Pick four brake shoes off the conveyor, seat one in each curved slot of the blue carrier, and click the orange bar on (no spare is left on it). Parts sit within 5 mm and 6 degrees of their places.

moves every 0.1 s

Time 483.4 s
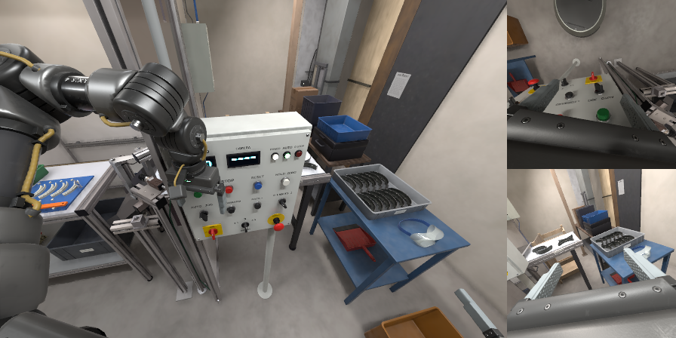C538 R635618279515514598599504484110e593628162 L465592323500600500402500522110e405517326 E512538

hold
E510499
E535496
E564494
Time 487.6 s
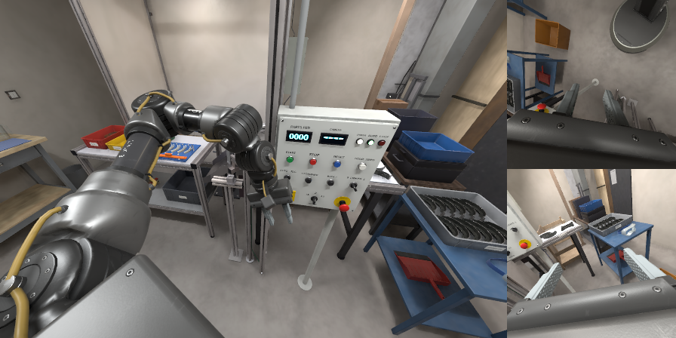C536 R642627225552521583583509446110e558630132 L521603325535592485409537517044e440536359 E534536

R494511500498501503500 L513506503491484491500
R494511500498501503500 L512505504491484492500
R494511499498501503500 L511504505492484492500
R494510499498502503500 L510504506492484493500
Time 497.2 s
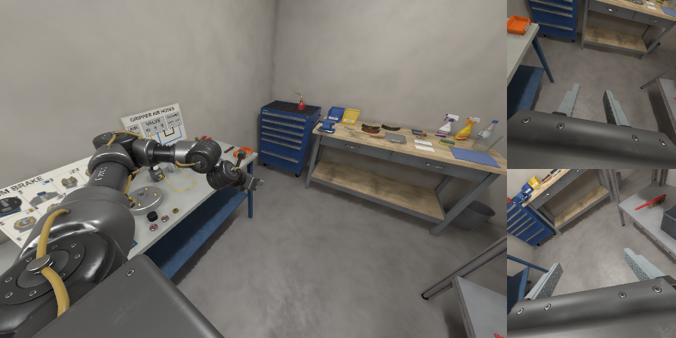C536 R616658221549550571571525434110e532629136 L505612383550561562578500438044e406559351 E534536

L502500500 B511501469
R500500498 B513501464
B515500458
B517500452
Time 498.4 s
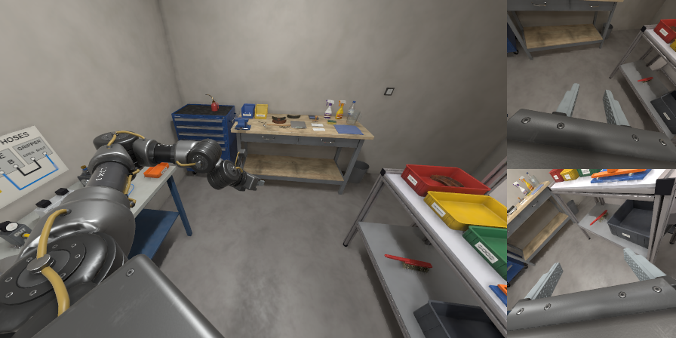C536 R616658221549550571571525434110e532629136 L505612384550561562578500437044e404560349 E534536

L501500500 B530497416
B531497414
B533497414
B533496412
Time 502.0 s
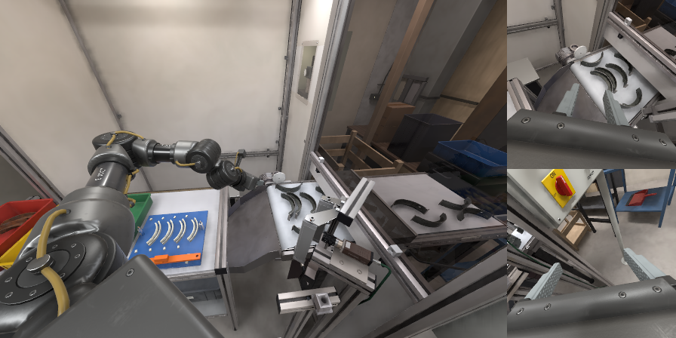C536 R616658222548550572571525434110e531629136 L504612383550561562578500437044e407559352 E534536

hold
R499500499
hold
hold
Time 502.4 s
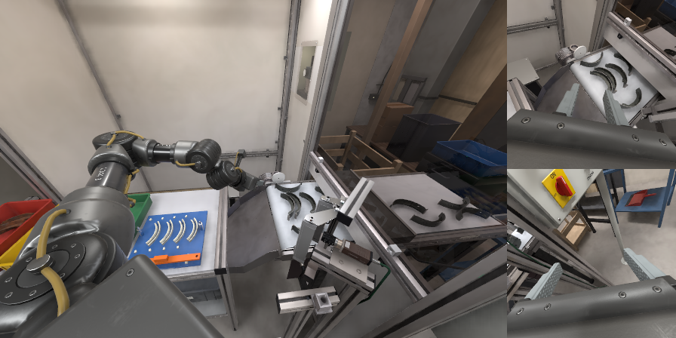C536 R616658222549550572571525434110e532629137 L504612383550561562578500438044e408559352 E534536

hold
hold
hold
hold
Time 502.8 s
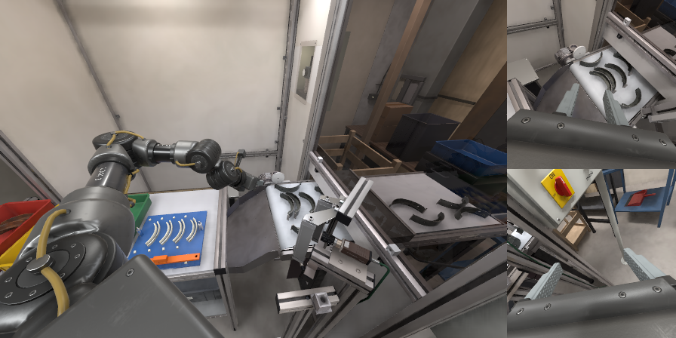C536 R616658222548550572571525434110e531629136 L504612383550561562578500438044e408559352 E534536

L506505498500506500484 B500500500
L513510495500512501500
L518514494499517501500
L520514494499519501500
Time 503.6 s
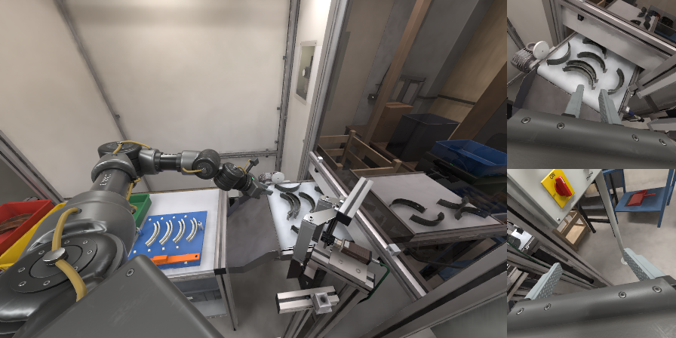C536 R616658222548550572571525434110e531629136 L518622378570562534544501410028e407567352 E534536

L519517492500520501500
L519517492499519501500
L519517492499519501500
L519517491500519501500
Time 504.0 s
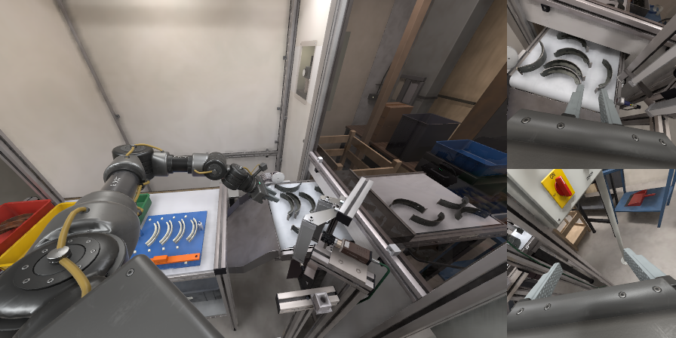C536 R616658222548550572571525434110e531629136 L526629375576564514517501402028e413570354 E534536

L518517492500519501500e522504508
L518517492500519501500e523502508
L518518492500519501500
L518519491500519501500
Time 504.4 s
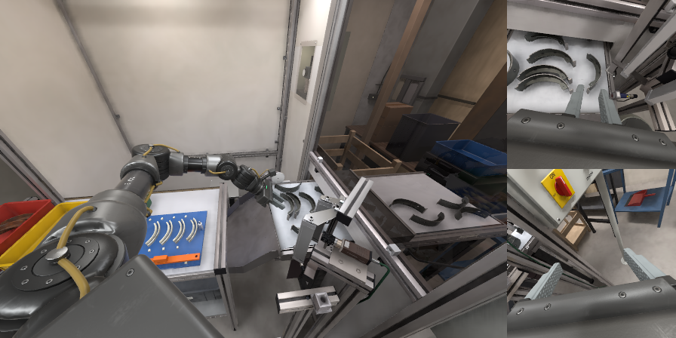C536 R616658222549550572571525434110e531629136 L533637372576565493490501401028e422572357 E534536

L517519492500519501500
L517519493500519501500
L517519492500519501500
L517519492500519501500
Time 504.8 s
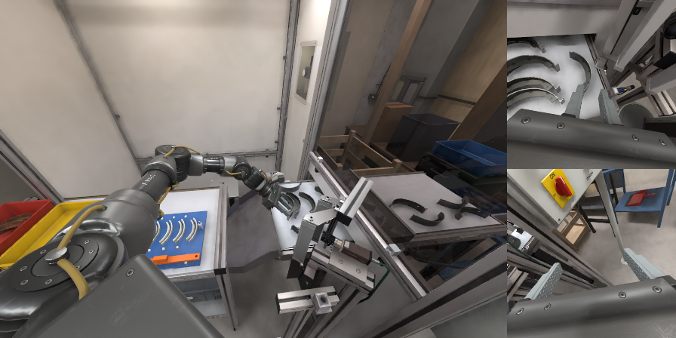C536 R616658222549550572571525434110e531629136 L540644369571565475467501406028e437574360 E534536

L517520492500519501500
L516519493500518501500
L514517494500516501500
L511513495501513501500
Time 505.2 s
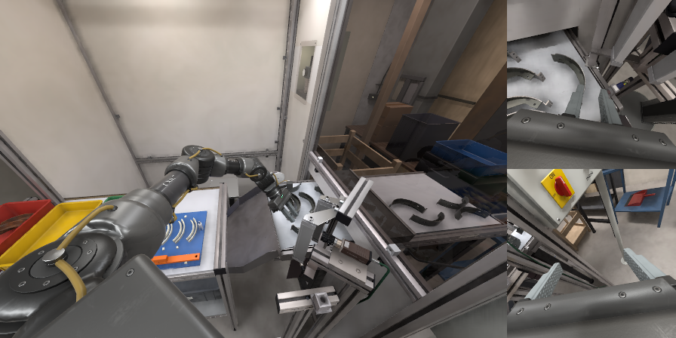C536 R616658222549550571571525434110e531629136 L546652366561566456442500419028e455576360 E534536

L506507497
hold
L499500500500500500500
hold
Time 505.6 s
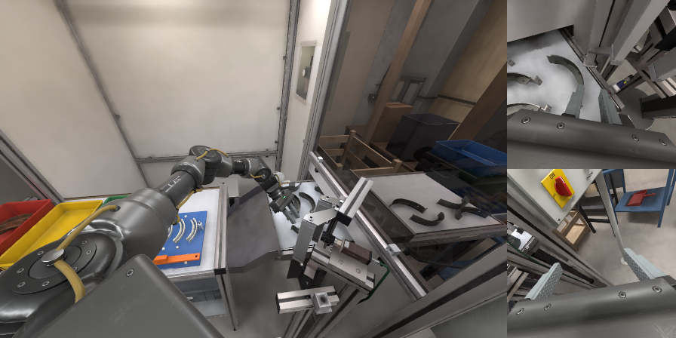C536 R616658222548550572571525434110e531629137 L548653365559567454439500421028e460576360 E534536

hold
L508512499
L516524498
L518531496500501501500
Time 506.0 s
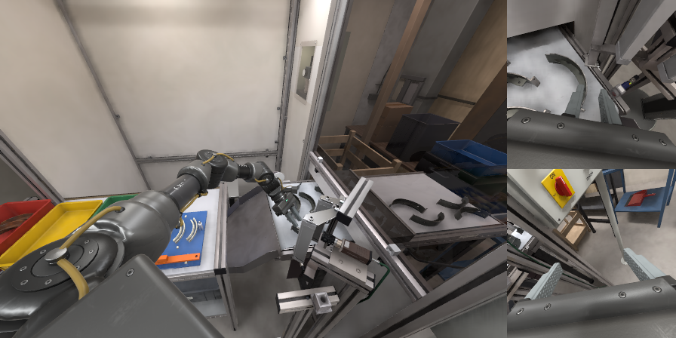C536 R616658222549550572571525434110e531629137 L551658365559567454438500421028e465579358 E534536

L515529497
L510527496
L506522497
L502514498
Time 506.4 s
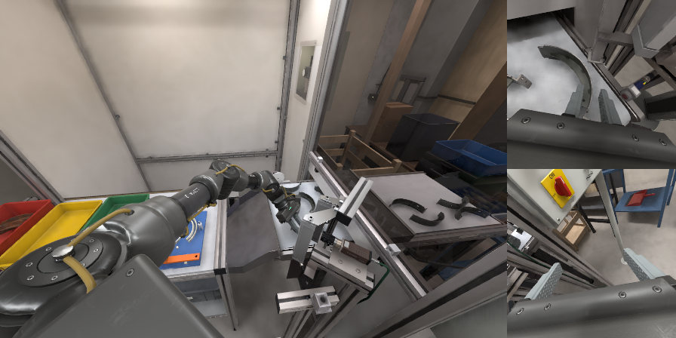C536 R616658222548550572571525434110e531629136 L555670363558567453438499422028e474586354 E534536

hold
hold
L501500500500500500472
hold
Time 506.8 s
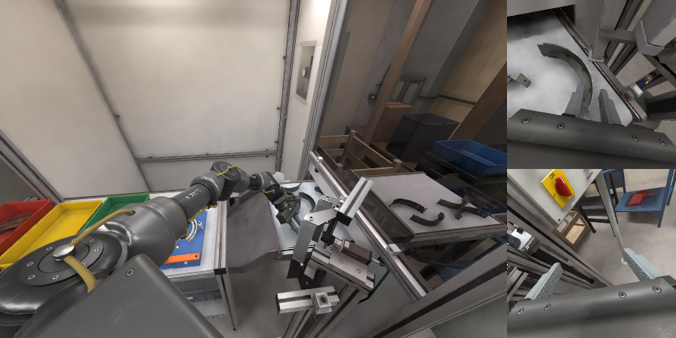C536 R616658222548550572571525434110e531629136 L555670363558567454438500422028e475587353 E534536

hold
hold
hold
hold
hold
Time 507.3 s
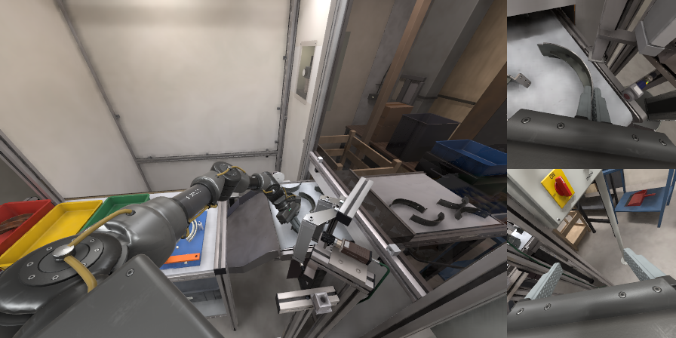C536 R616658222548550572571525434110e531629136 L555670363558567454438499422005e475587353 E534536

hold
L493482502
L485465503500499500500
L474457504500495499500
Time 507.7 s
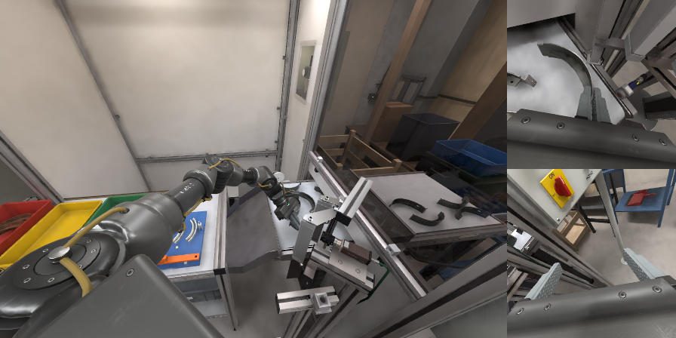C536 R616658222548550572571525434110e531629136 L551662364558568455439499421005e469582356 E534536

L464462500500490499500
L456473497500485499500
L454482495500482499500
L453488495499480499500
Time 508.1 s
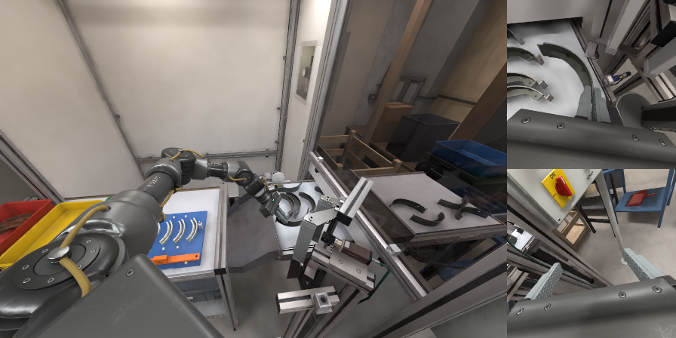C536 R616658222548550572571525434110e532629136 L537653363566568467455500411005e440577359 E534536

L453489495499480499500
L453490494500480499500
L452490494500480499500
L451491494500480499500
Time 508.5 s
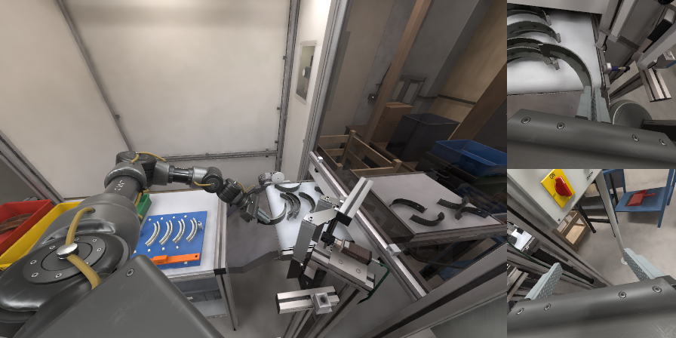C536 R616658222548550572571525434110e531629136 L514648361573567490487500401005e411575352 E534536

L451492495500481500500
L450493495500480500500
L450493495500480499500
L449495494500480499500
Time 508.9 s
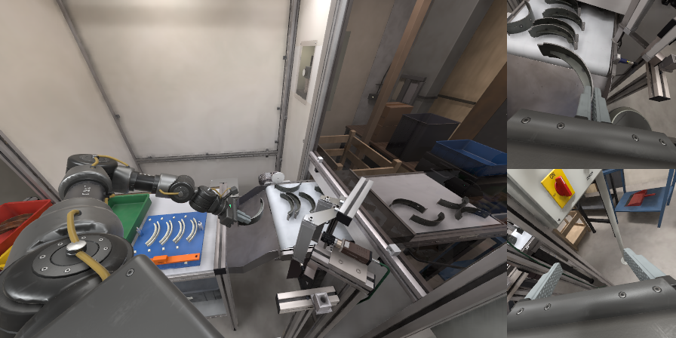C536 R616658222548550572571525434110e531629136 L496646360573567509513500401005e390571340 E534536

L449495494500481500500
L447496495500480500500
L447497495500480500500
L447498494500480500500
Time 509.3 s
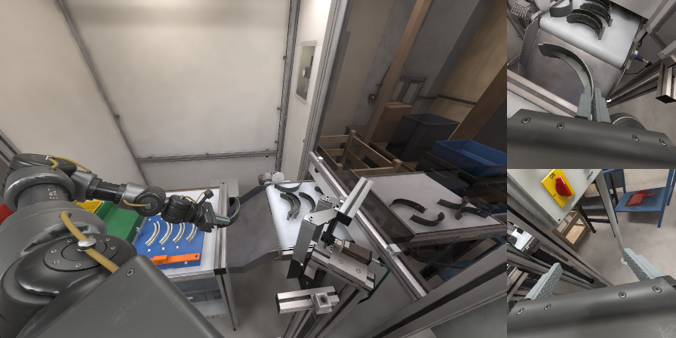C536 R616658222548550572571525434110e531629136 L472644358567567532543500410005e376563327 E534536

L446498494500480500500
L446498494500479499500e480479470
L446499494500480499500e483482470
L445503494501482500500
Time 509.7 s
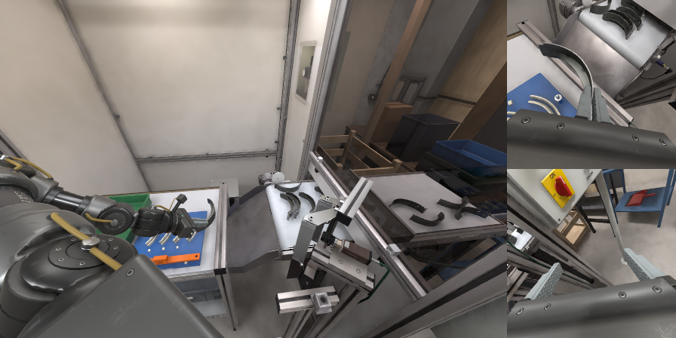C536 R616658222548550572571525434110e531629136 L450644355555567549567499426005e367554314 E534536

L443508494501484500500
L450513495500488500500
L461514496500492500500
L479509498
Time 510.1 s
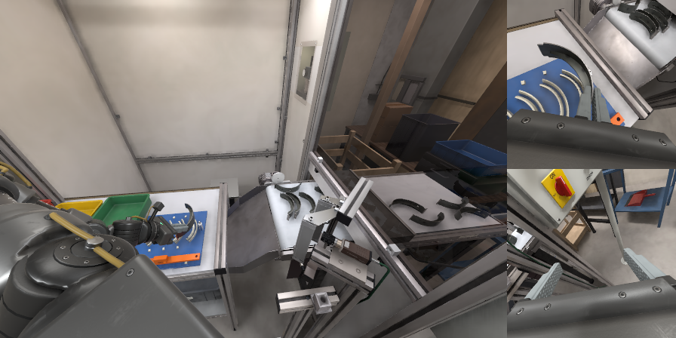C536 R616658222549550572571525434110e531629137 L431649353547567557578499437005e364550308 E534536

hold
hold
L501499500
hold
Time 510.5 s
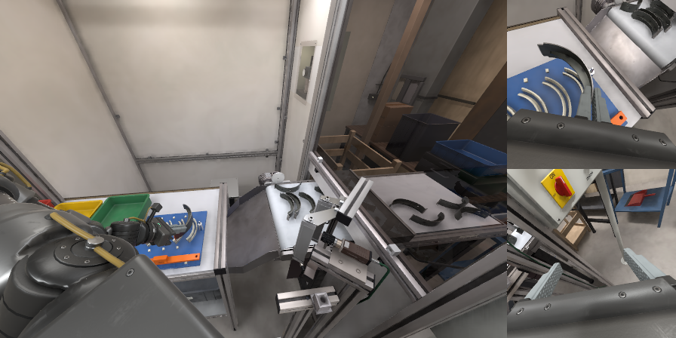C536 R616658222548550572571525434110e531629136 L430649353547567557578499437005e364550308 E534536

L500507500
L501520500501499500500
L501527500501498500500
L501526501
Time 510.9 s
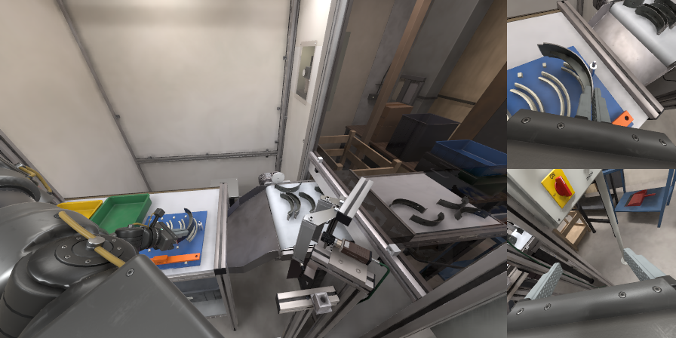C536 R616658222548550572571525434110e531629137 L431656353546567558578500438005e367555314 E534536

L500521500
L501516499
L501510498500499500525
L500505499
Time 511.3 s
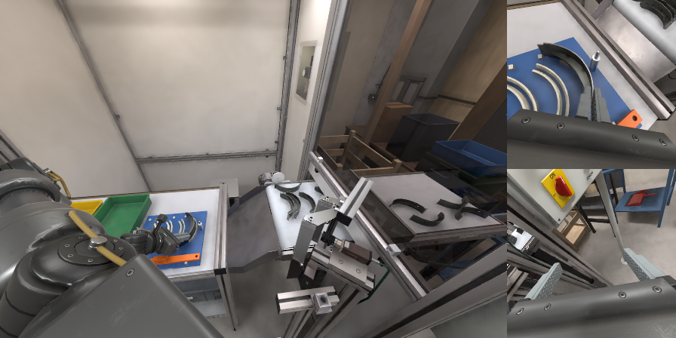C536 R616658222548550572571525434110e531629136 L431663353546567559579499439005e370562319 E534536

hold
hold
hold
hold
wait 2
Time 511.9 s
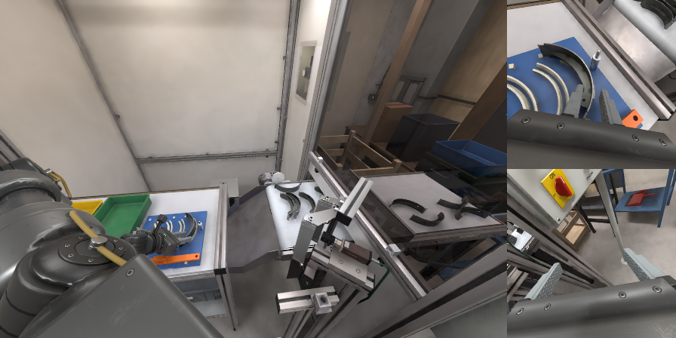C536 R616658222548550572571525434110e531629137 L431663353546567559579500439030e370562320 E534536

L504482501
L509465503
L519457508e488471480
L529461513499500501490
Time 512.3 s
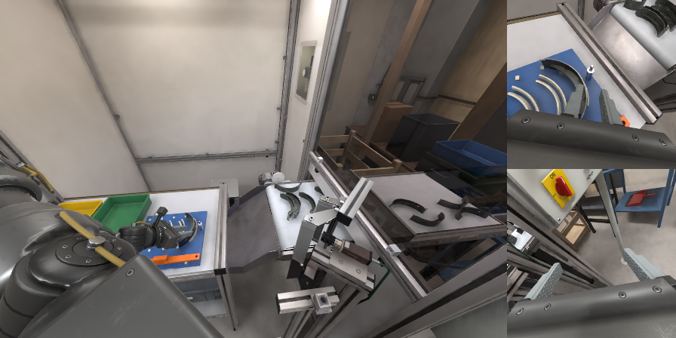C536 R616658222549550572571525434110e531629137 L435652355545567559579500439030e367555314 E534536

L539474521
L545486528499500501500
L549496531498500501500
L548498531
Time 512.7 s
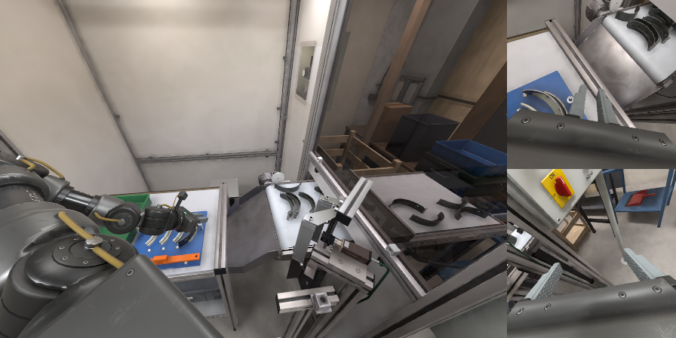C536 R616658222549550572571525434110e531629136 L452645365544569558579500439020e370558319 E534536

L548499529498499501500
L548499528
L549500527498500502500
L550501525498500502500
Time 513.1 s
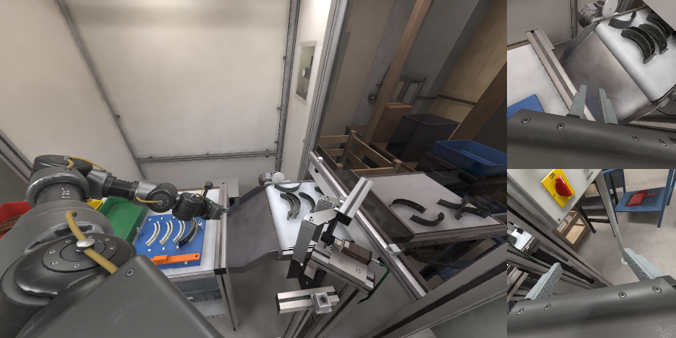C536 R616658222549550572571525434110e531629137 L472645377543570556580500440020e382568334 E534536

L551501524498499502500e548515539
L552502522497499502500
L552502520497499502500
L554504516497499503500
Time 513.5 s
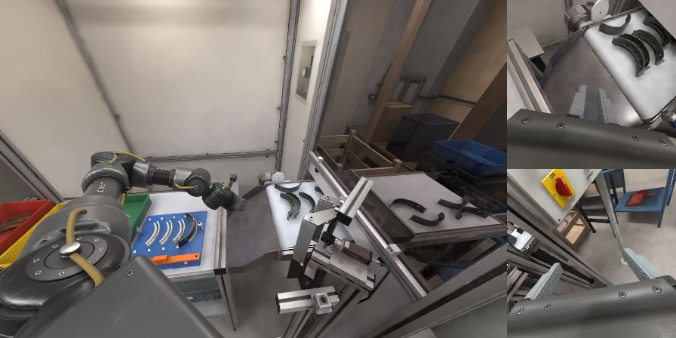C536 R616658222549550572571525434110e531629136 L493646386541573554580499441020e403573348 E534536

L554504514497499503500
L555504513497499503500
L554505511497498502500
L555506508497498502500
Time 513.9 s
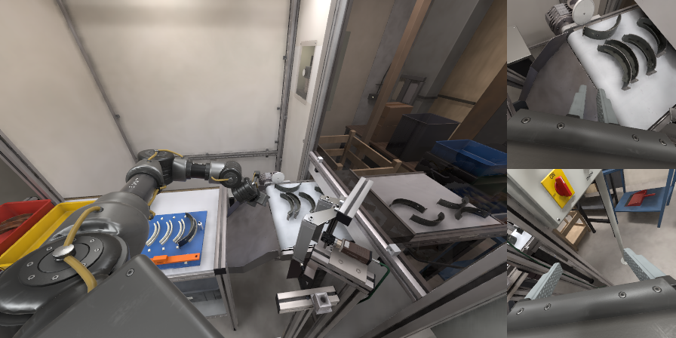C536 R616658222549550571571525434110e531629136 L515648391537577552582500442020e428577357 E534536

L555507506496499503500
L555506505496499503500
L556506505496499503500e566500500
L554507504497499503500e565499496
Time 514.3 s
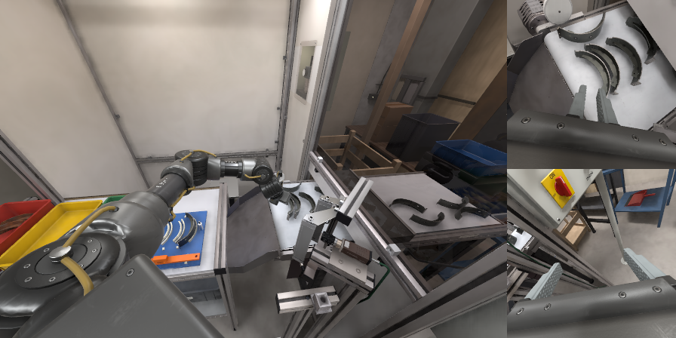C536 R616658222549550571571525434110e531629136 L538651394533581548582500443020e454578359 E534536

L547506504497499503500
L537504503498499502500
L522501502
hold
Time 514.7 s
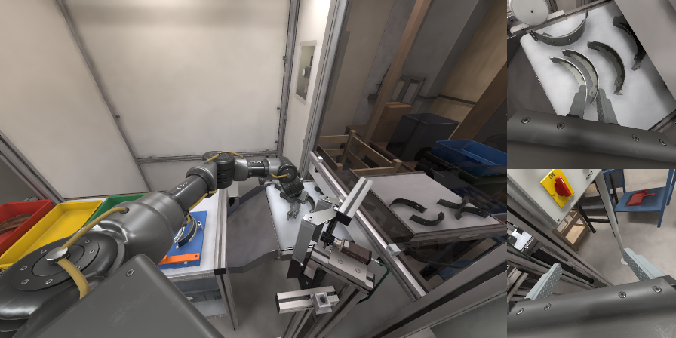C536 R616658222548550572571525434110e531629137 L554652395530584545583500444020e473578356 E534536

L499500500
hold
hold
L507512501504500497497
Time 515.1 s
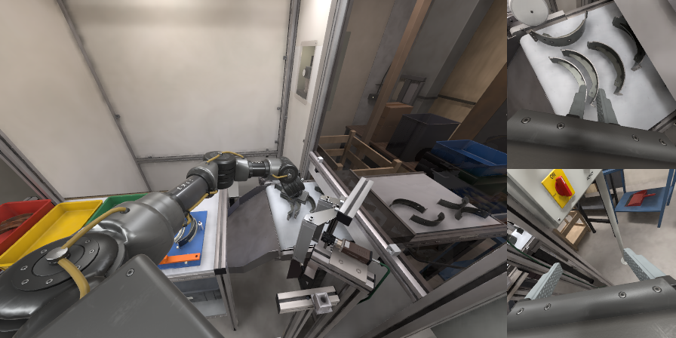C536 R616658222549550572571525434110e531629136 L554653395530584546583500444020e474578356 E534536

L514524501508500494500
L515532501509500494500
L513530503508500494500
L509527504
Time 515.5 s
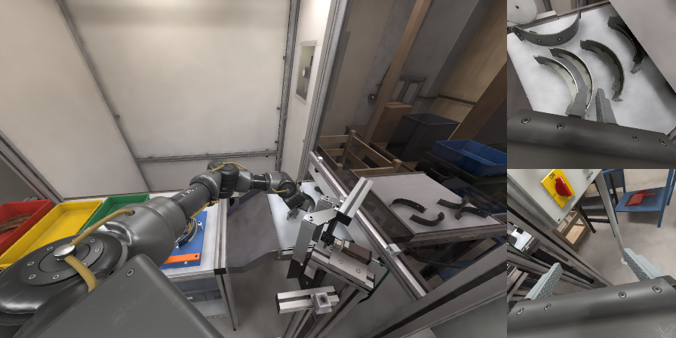C536 R616658222548550572571525434110e531629136 L559662396535577553583500445017e475587353 E534536

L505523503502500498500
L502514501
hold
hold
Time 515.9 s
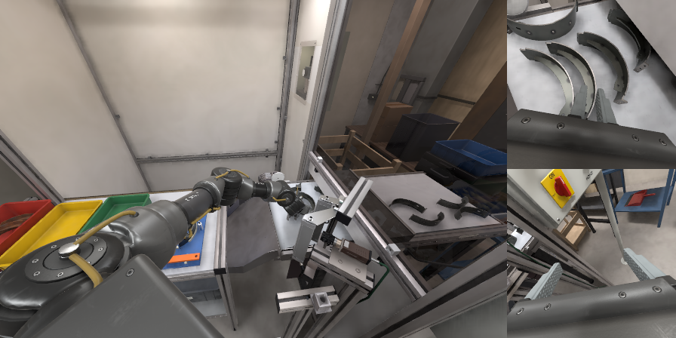C536 R616658222548550572571525434110e531629137 L561670396537575555583499444017e476591352 E534536

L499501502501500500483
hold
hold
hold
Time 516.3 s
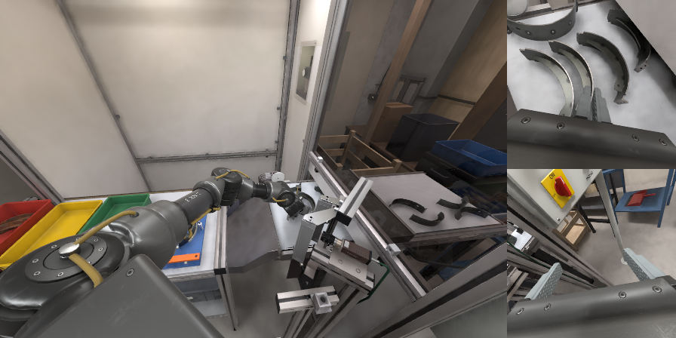C536 R616658222548550572571525434110e531629137 L561670396538574555583499444005e477591352 E534536

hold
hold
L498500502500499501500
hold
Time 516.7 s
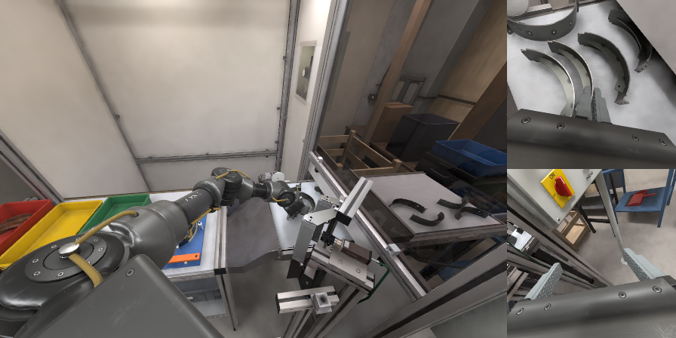C536 R616658222548550572571525434110e531629137 L561670397537574556583500445005e477591351 E534536

hold
hold
L500482500
L498464499
L491451500
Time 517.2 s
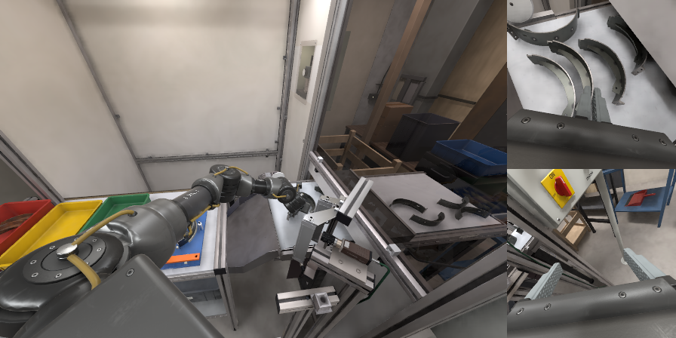C536 R616658222548550572571525434110e531629136 L561663396537575556583500445005e475587353 E534536

L480453498
L464462497
L451476496
L444486495
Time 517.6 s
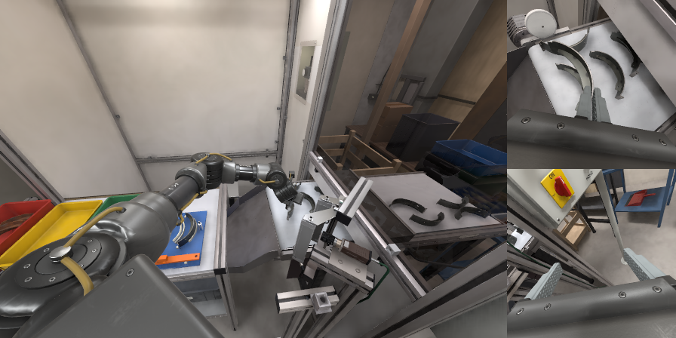C536 R616658222548550572571525434110e531629137 L547649395537575556583500445005e460580359 E534536

L443487495e443487505
L443488494
L443487494
L443488492
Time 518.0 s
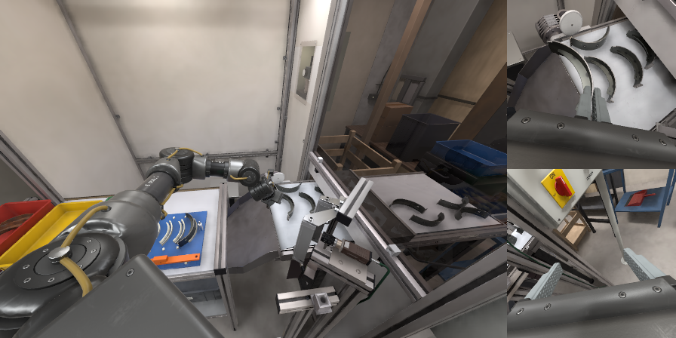C536 R616658222548550572571525434110e531629136 L525645393537575555583500445005e437576359 E534536

L443489491
L443491489
L444492487
L445494485
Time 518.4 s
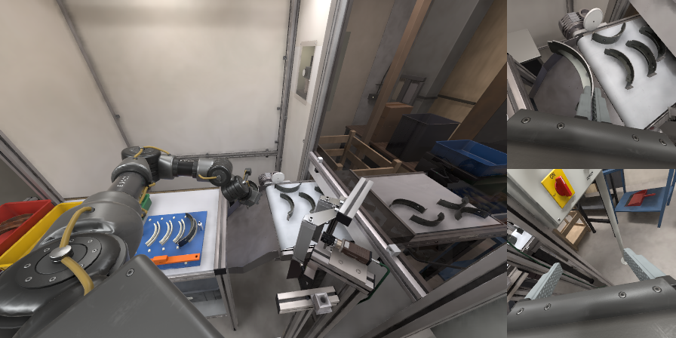C536 R616658222548550572571525434110e531629136 L504641389537575555583500445005e414572354 E534536

L445495483
L445497480
L446498478
L447500476
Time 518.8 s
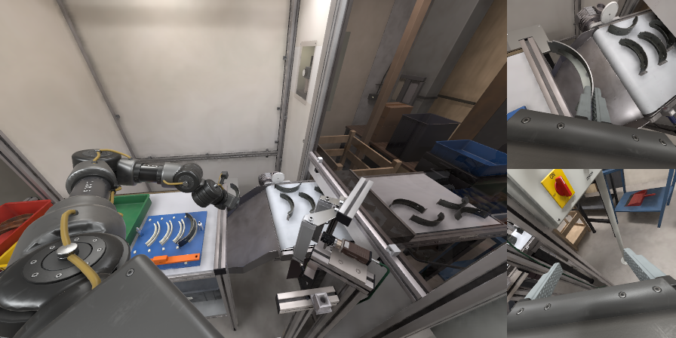C536 R616658222548550572571525434110e531629136 L482640382537575556583500445005e391568341 E534536

L449501475
L449503473
L449503472
L450504472e466476454
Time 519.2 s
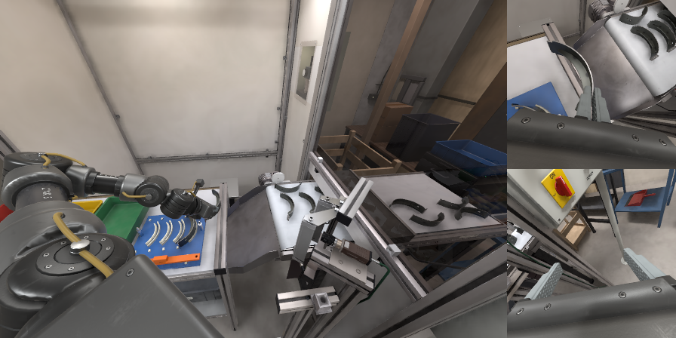C536 R616658222548550572571525434110e531629136 L458641370537575555583500445005e374560324 E534536

L450504471e470476454
L450504471e475476455
L450504472e481476458
L449508476e484479461
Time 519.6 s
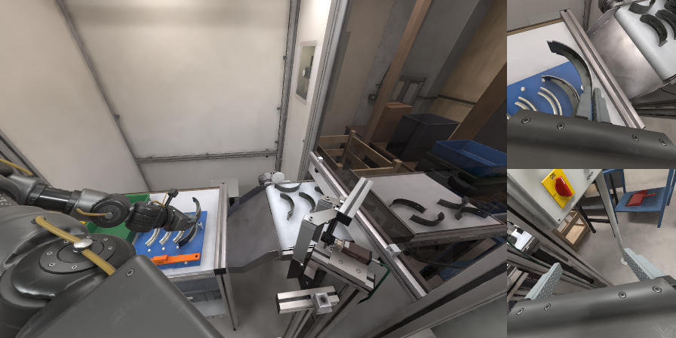C536 R616658222548550572571525434110e531629136 L437643359537575555583500445005e363550306 E534536

L449512480500500500500e489483468
L456513486e494489479
L464513492e497494488
L479508497e498498493
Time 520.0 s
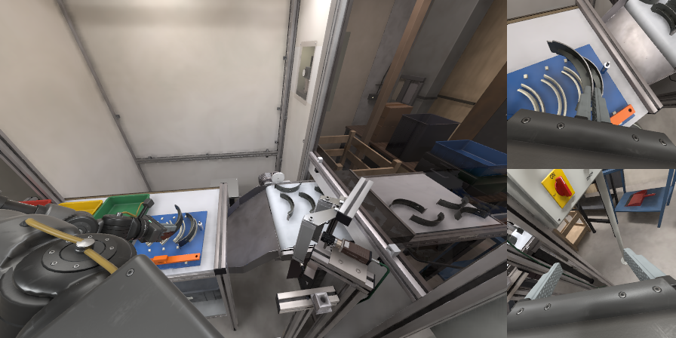C536 R616658222548550572571525434110e531629137 L420647353537574555583499445005e360545297 E534536

hold
L500500500
hold
hold
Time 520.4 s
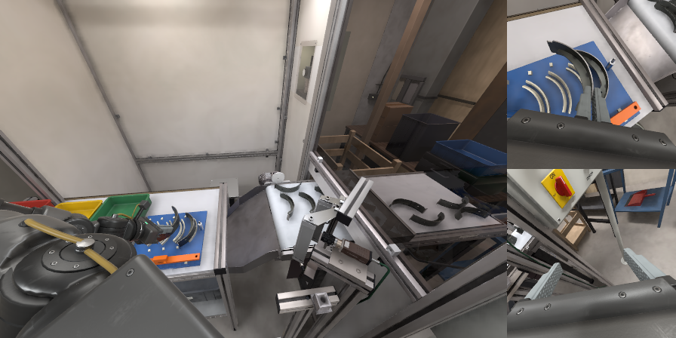C536 R616658222548550572571525434110e531629136 L417649352537575555583500445005e360545296 E534536

L501513501501500500500
L501526501
L501529501501501500500
L500523501e510515526
